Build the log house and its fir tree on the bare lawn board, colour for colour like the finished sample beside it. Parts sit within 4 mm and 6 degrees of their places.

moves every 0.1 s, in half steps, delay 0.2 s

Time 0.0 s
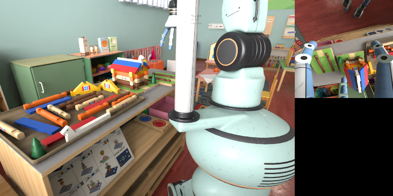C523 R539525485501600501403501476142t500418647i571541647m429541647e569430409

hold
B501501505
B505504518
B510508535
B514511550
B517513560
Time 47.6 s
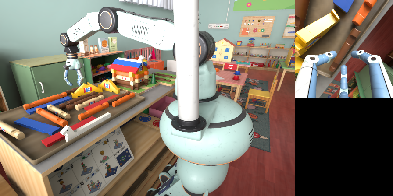C523 R397582490500600500415500552043t500470647i525515647m474515647e468497445

R500500500
hold
hold
R499508502
R499516502
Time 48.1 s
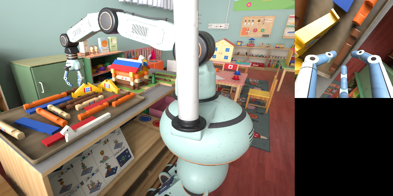C523 R397583490500600500415500552043t500470647i525515647m474515647e468497445

R499520502
R500518500
R500516500
R500512500
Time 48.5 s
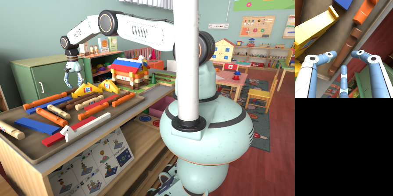C523 R396587490500600500415500552043t500470647i525515647m474515647e467499446

hold
hold
R504502497
R507502495
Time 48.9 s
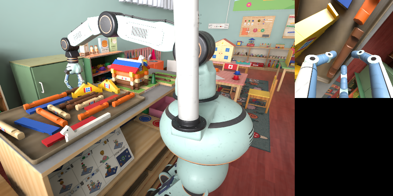C523 R396588490500600500415500552043t500470647i525515647m474515647e467500446

R508502493500500500500
R508502493
R510502494
R510502494
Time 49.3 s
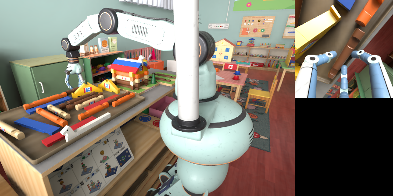C523 R398588489499600500415499552043t500470647i525515647m475516647e468496445

R505504498
R500506500
R500508500
R500506500
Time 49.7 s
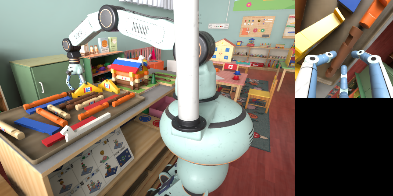C523 R399589489500600500415500552044t500470647i525515647m474515647e468495445

hold
hold
hold
Rt500516500i494496500m506496500
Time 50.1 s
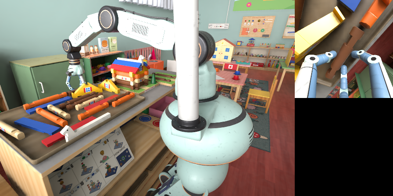C523 R399590489500600500415500552043t500470647i525515647m474515647e468495445

hold
Rt500517500m506497500
Rt500520496i492493498m509493498
Rt500523494i489488496m512488496
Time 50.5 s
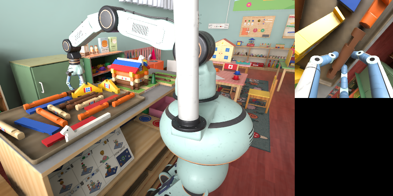C523 R399589489500600500415500552037t500478650i523516648m477517648e468495445

Rt500527489i487483494m513483494
Rt500532483i487479492m513479492
Rt500533481i488476490m512475490
Ri488475490
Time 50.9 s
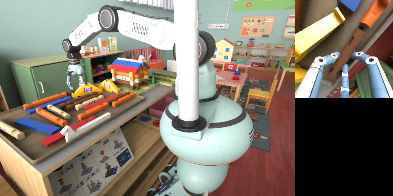C523 R399589488500600500415500552032t500480651i521516648m480516648e468495445

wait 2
R500492500
R500476500
R500452500
R502440501
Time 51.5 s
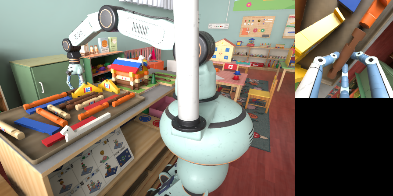C523 R399586489500600500415500552032t500479650i521516648m480516648e468494445

R502458501
hold
hold
hold
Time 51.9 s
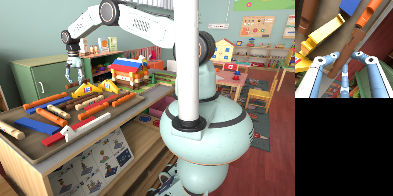C523 R400579489500600500415500552032t500479650i521516648m480516648e470489444

R502472501
R505442503
R512418507502500501500
R519406508
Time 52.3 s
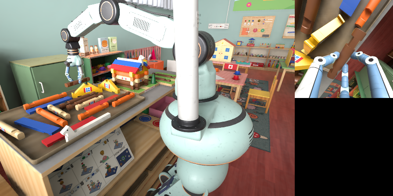C523 R400572489500600500415499552032t500479650i521516648m480516648e471486444

R527398512503500504500
R538406518503500506500
R550410525506500510500
R561422531508500511500
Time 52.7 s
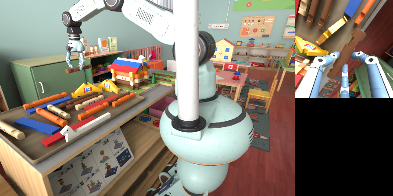C523 R406551492496600503415495552032t500479650i521516648m480516648e478471442

R574436535508502511500
R583454540506502510500
R590472544506500510500
R593488546508500511500
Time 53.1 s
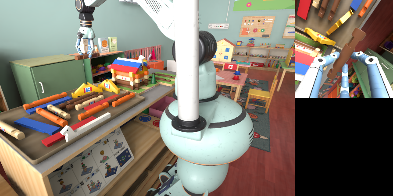C523 R421537500487599508416485552032t500479650i521516648m480516648e493454440

R595496547508500511500
R597498548508500511500
R592500548508502511500
R594502549508502511500
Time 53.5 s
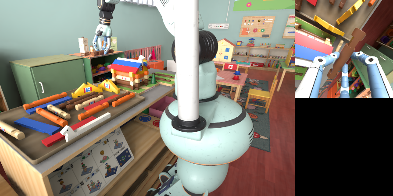C523 R442535511478597513418474551032t500479650i521516648m480516648e507444438

R593502546508500511500
R593500546508500511500
R595500547509502509500
R596500549509502509500
